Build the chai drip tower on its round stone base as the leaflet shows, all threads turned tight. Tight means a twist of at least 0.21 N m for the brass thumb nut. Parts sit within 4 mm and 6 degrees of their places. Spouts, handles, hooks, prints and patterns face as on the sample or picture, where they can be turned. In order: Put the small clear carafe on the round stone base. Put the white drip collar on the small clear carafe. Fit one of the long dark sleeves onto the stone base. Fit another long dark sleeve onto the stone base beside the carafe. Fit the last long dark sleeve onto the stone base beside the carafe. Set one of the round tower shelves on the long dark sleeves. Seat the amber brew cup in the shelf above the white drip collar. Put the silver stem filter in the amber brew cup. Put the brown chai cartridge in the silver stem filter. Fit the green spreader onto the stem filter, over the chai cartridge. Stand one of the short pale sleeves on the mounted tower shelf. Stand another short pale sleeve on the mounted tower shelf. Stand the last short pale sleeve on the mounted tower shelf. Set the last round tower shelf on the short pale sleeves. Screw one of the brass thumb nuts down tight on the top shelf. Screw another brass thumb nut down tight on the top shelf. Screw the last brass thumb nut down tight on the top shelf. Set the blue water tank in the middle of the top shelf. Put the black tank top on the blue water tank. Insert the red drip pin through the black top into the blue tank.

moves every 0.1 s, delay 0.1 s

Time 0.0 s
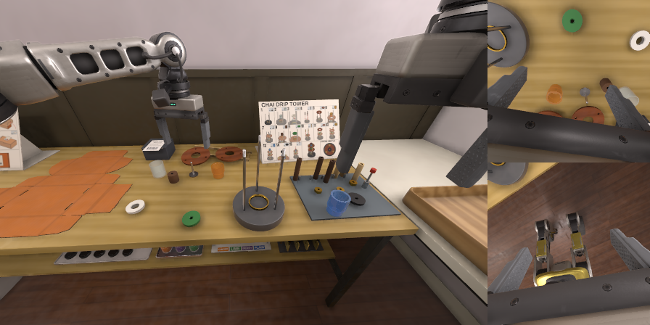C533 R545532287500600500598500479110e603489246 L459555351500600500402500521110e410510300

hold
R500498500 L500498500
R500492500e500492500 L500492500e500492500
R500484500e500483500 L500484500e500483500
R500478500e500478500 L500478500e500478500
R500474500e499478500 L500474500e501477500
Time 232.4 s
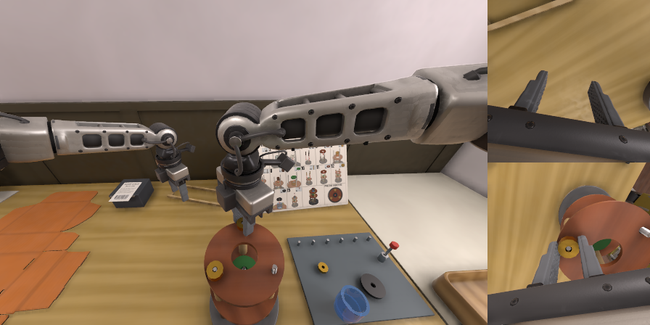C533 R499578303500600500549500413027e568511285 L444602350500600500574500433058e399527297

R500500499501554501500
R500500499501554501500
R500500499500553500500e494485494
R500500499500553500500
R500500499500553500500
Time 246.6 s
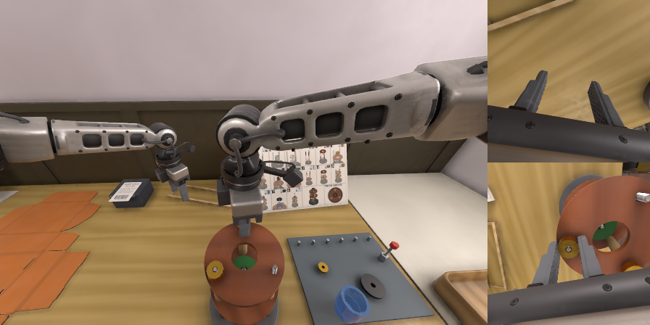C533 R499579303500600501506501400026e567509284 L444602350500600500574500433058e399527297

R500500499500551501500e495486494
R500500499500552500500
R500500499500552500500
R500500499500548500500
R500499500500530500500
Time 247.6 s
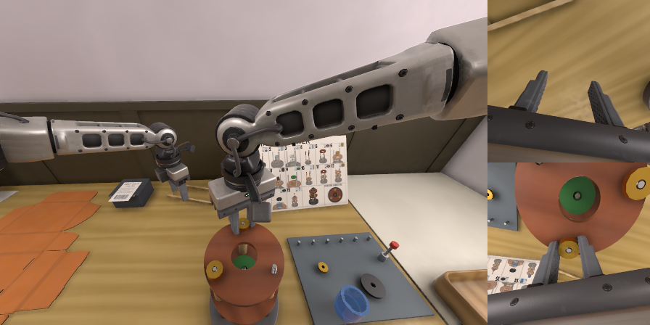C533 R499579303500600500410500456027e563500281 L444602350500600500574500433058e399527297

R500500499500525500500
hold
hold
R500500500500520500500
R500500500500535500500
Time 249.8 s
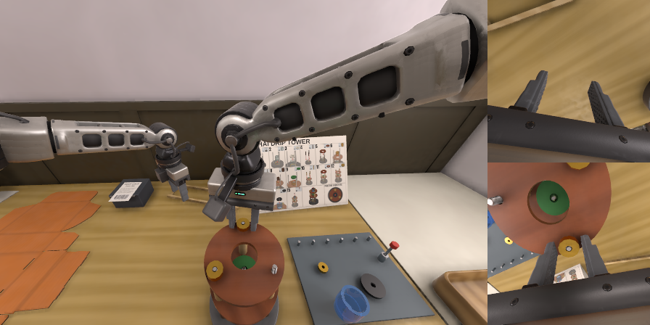C533 R499577302500600501401500517034e560495277 L444602350500600500574500433058e399527297

R510483501500491500500
R516487502500486500500
R521493502500482500500
R522497501499481500500
R522498502499481500500
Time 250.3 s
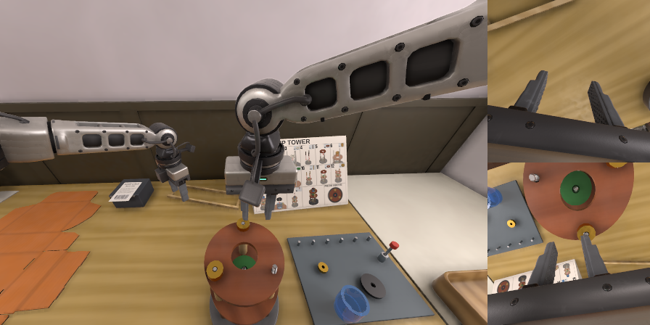C533 R507570303500600501400500493034e569493275 L444602350500600500574500433058e399527297

R522499502500481500500
R522500502500481500500
R522502501500481500500
R522504502500481500500
R522507502500481499500
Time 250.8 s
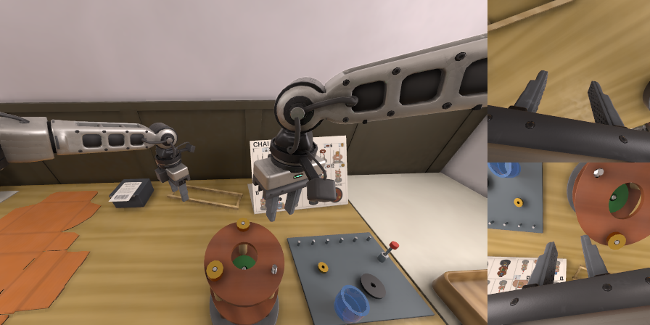C533 R519571304499600500410499457034e581497273 L444602350500600500574500433058e399527297

R522509502500481499500
R522512501500481500500
R522515501500482500500e517510495
R522518502500482500500
R522520502500481500503
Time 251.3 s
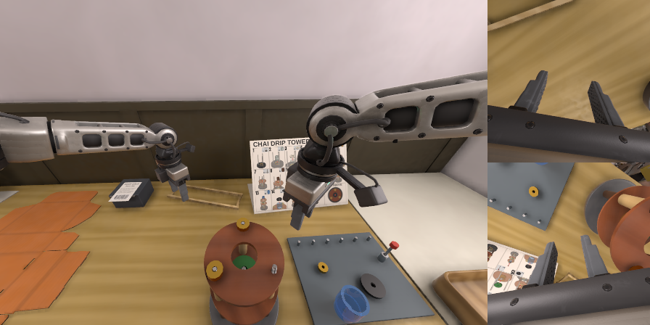C533 R531577305499600500430500428034e592503271 L444602350500600500574500433058e399527297

R522524502500481499500
R522528502500481499500
R522532502500481500500
R522536501500481500500
R522541501500481500500e511521499
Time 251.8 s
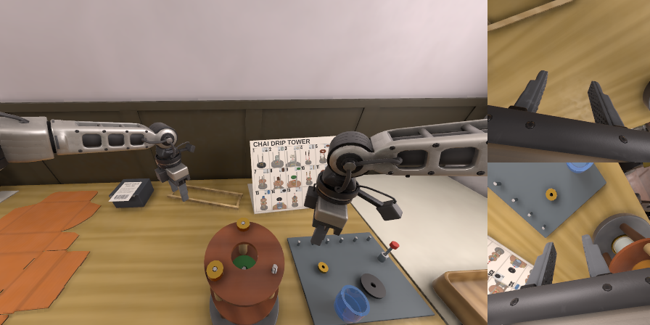C533 R544592306500600500461500408037e601513269 L444602350500600500574500433058e399527297

R521544502500481500504e508520500
R520544502500482500500
R519543501500484500500
R517540501500486500500
R514535501500488500500
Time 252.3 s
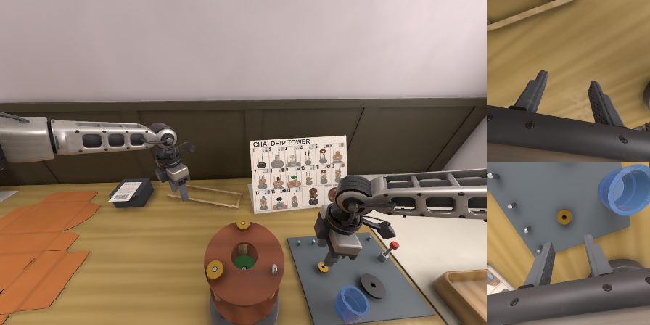C533 R555617307500600499494499400041e605525269 L444602350500600500574500433058e399527297

R509525501500492500500
R505516500501496500500
R502507500
R500502500
hold
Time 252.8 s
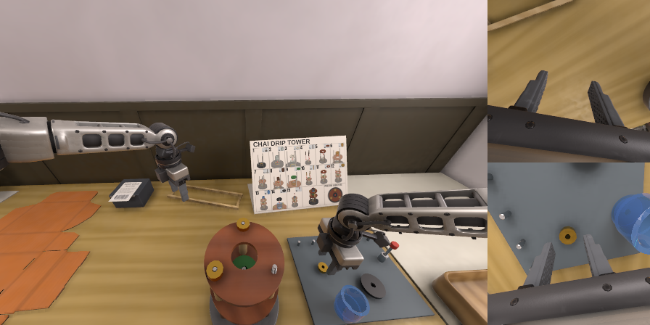C533 R558627307500600500504500400041e606533270 L444602350500600500574500433058e399527297

hold
R500504500
R500510500e500509501
R500516500e500517501
R501520500e498517502
R500517500e497512503 Le499503499
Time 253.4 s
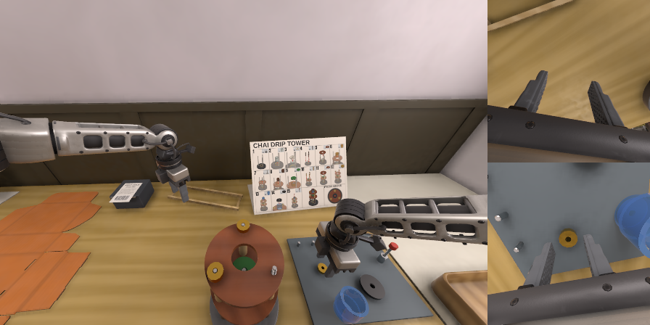C533 R558632307500600500504500400041e606537270 L444603350500600500574500433058e399528298

R500509501500500499500e498505502
R500504500
R500502500500500500500
hold
R500500500500500500478
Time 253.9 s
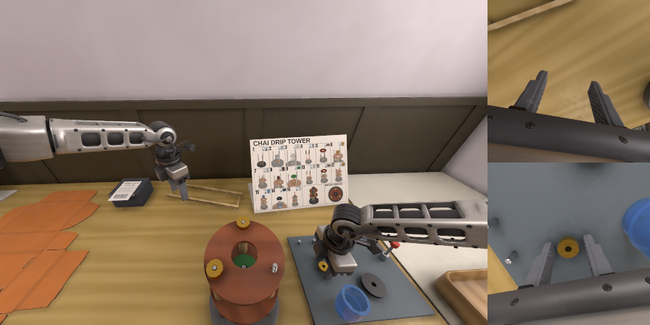C533 R558635307500600500504500400041e605539271 L444601350500600500574500433058e399527297

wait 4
R500500500500500500492
hold
hold
R500494500
R499487500
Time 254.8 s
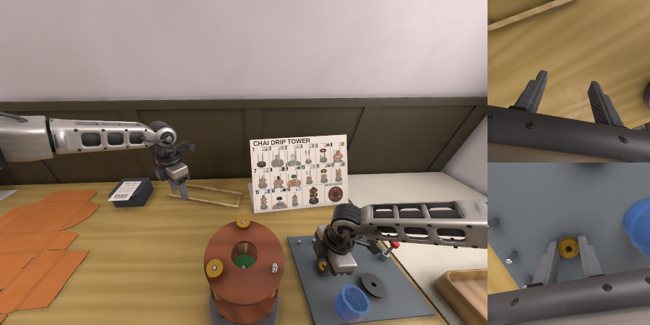C533 R558635307500600500504500400027e605539271 L444601350500600500574500433058e399527297

R497476499500499500500
R495466497500496500500
R489457494500492500500
R483453490500489500500
R478454487499486500500e496473499
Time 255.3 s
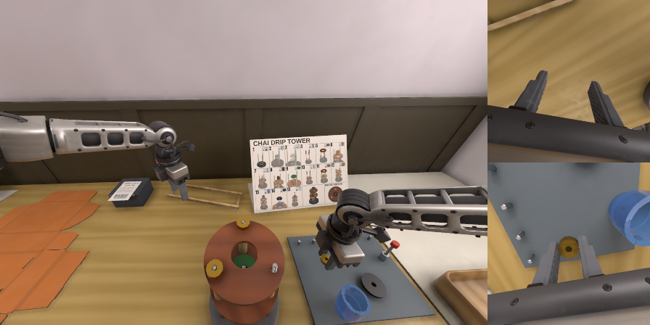C533 R555620306500600500511500401027e607531268 L444601350500600500574500433058e399527297

R475456486499483500500
R472458485500482500500
R472460484500482500500
R472460485499482500500
R472460485499482500500
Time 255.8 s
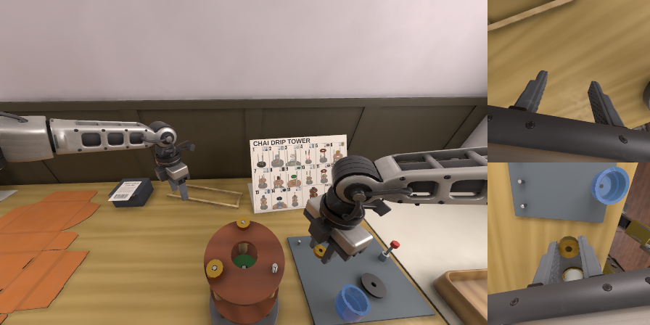C533 R542596298500600501541500409027e604518269 L444601350500600500574500433058e399527297

R472461484500481500500e484478503
R472461484500481500500e483477503
R472461485500482500500e482479503
R472462485499482501500e481482503
R473466485499482501500
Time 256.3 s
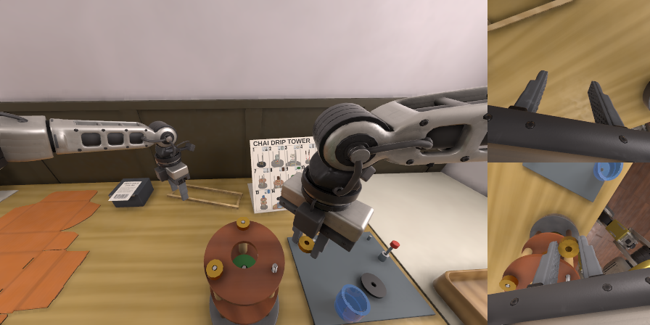C533 R526573289501600501570500429027e595506271 L444601350500600500574500433058e399527297

R474473486500484500500
R478486488500487500500
R483498491500489500500
R491507495
R497511498500498500500
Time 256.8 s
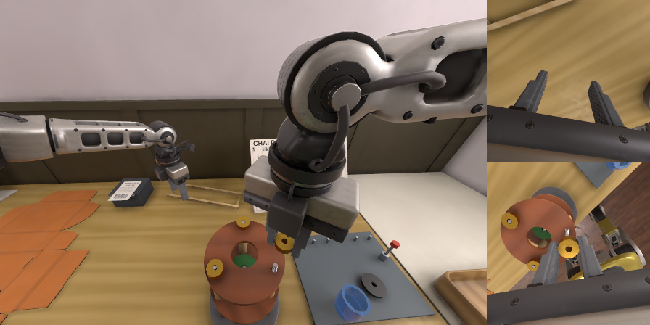C533 R513562282500600500588500452027e585500273 L444601350500600500574500433058e399527297

R499508500500499501500
hold
R500500500500500500500
hold
hold
R500504500
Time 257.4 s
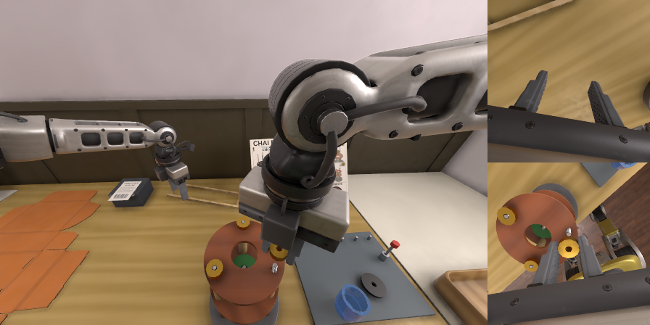C533 R512565282500600500589500454027e584501275 L444601350500600500574500433058e399527297

R500510500
R500514499500500499500
R500516499
R500513500
R500509500
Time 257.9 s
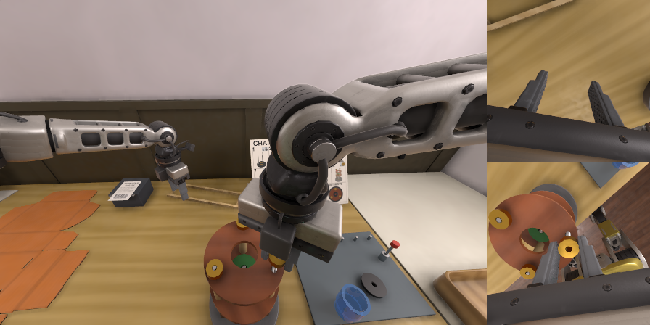C533 R512571281501600500589499454027e583504276 L444601350500600500574500433058e399527297

R500508500
R500508500e498500501
R500508500
R500506500
hold
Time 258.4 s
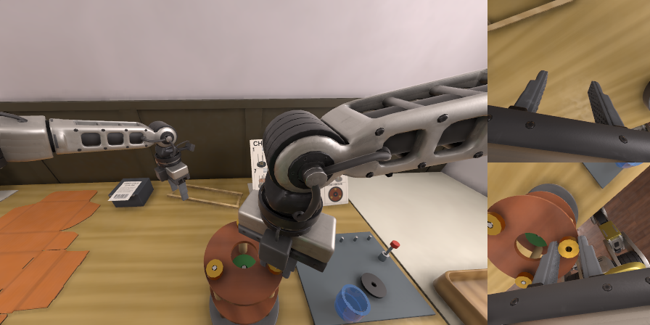C533 R512576281501600500589499454026e582505277 L444601350500600500574500433058e399527297

hold
R501501500501522500490
R501501500501545500500
R501501500500552500500e495485493
R501501500500553501500
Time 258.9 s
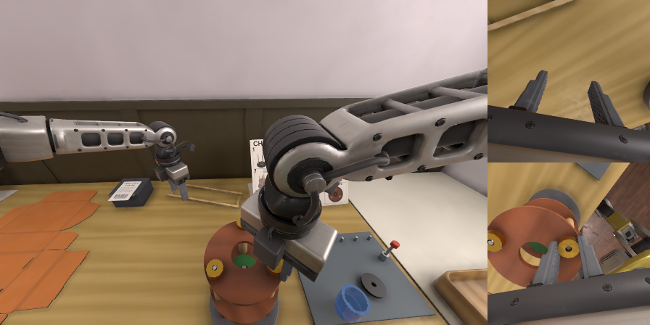C533 R512576282501600501569500427026e582503277 L444601350500600500574500433058e399527297

R501501500501553501500
R501501500501553500500e493483492
R501501500501553500500
R501501500501553500500
R501501500501553500500e490482490
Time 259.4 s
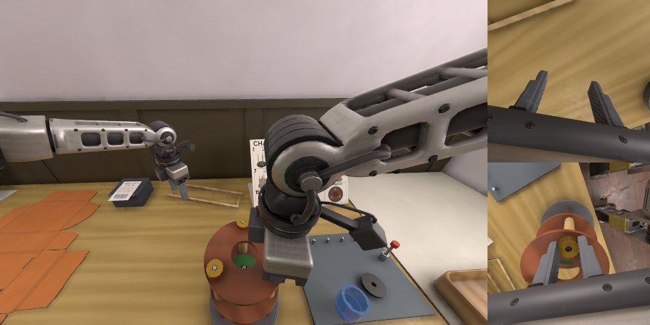C533 R512576282500600501476501403026e579495273 L444601350500600500574500433058e399527297

R501501500501553500500
R501501499501552500500
R501501499500552500500e485481487
R501501499500553500500
R501501499500553500500
